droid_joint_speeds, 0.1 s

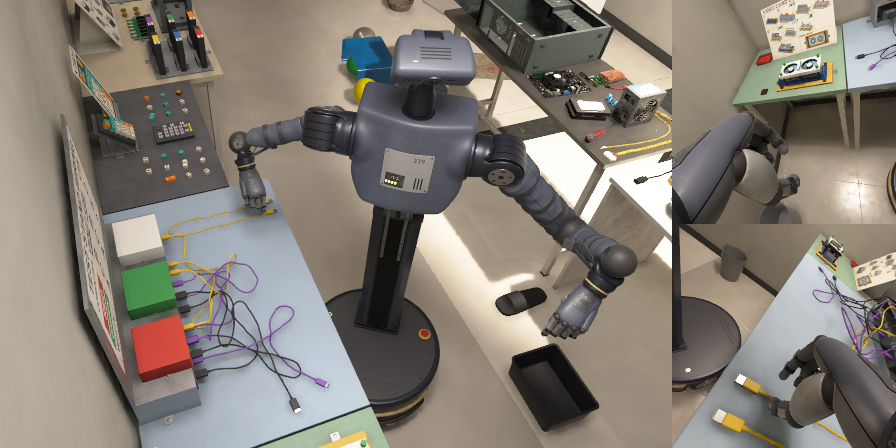R joints -58 1 68 95 90 -90 -110, -60 -453 51, -3 6 -100, 84 55 1, 14, tips 15 26 125, 15 67 126, 6 43 74, -10 40 66, -21 39 59. L joints -11 45 40 121 81 -97 -14, 365 400 292, -8 -18 -98, -90 43 0, 16, tips 15 -25 124, 15 -70 125, 6 -43 74, -10 -40 66, -21 -39 60. Torso joints 819. Base. Camera 1197 -2 1423, -67 -10 -74, -21 98 5

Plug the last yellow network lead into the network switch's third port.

[0.02, 0.03, -0.01, -0.08, 0.00, 0.01, -0.04, 0.86, 0.000, 0.000, 0.000, 0.000, 0.000, 0.000, 0.000, 0.000, 0.000, 0.000, 0.000, 0.000, 0.000, 0.000, 0.000, 0.00, 0.00, 0.00, 0.00, 0.00, 0.00, 0.00, 0.83, 0.000, 0.000, 0.000, 0.000, 0.000, 0.000, 0.000, 0.000, 0.000, 0.000, 0.000, 0.000, 0.000, 0.000, 0.000, 0.000, 0.000, 0.000, 0.00]
